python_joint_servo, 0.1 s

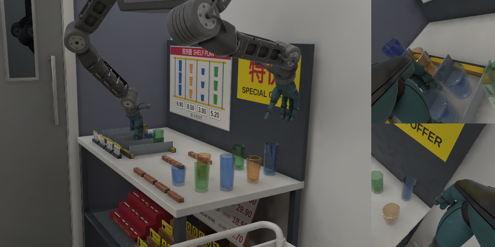R joints -58 2 17 138 32 -54 -11, 194 -284 270, -13 20 -97, 99 -2 -14, 96, tips 15 -12 123, 21 106 124, 4 106 125, -13 107 122. L joints -22 44 -21 80 -18 -32 95, 308 485 60, 2 -2 -100, -79 -61 -1, 60, tips 15 -9 125, 24 -85 125, 6 -84 125, -10 -40 66. Torso joints 725. Base. Camera -1003 -910 519, 75 63 -20, 65 -76 1
right.servo_j([-1.018, 0.040, 0.297, 2.405, 0.567, -0.948, -0.185])
right.gripper.move(0.096)
right.move_thumb(0.015, -0.012, 0.123)
right.move_index(0.021, 0.106, 0.124)
right.move_middle(0.004, 0.106, 0.125)
right.move_ring(-0.013, 0.107, 0.122)
left.servo_j([-0.388, 0.761, -0.370, 1.399, -0.309, -0.557, 1.662])
left.gripper.move(0.060)
left.move_thumb(0.015, -0.009, 0.125)
left.move_index(0.024, -0.085, 0.125)
left.move_middle(0.006, -0.084, 0.125)
left.move_ring(-0.010, -0.040, 0.066)
torso.move(0.725)
base.move(0.000, 0.000, 0.000)

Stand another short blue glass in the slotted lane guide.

right.servo_j([-1.018, 0.039, 0.296, 2.405, 0.567, -0.948, -0.185])
left.servo_j([-0.401, 0.775, -0.364, 1.426, -0.296, -0.571, 1.660])
left.gripper.move(0.061)
left.move_middle(0.006, -0.087, 0.125)
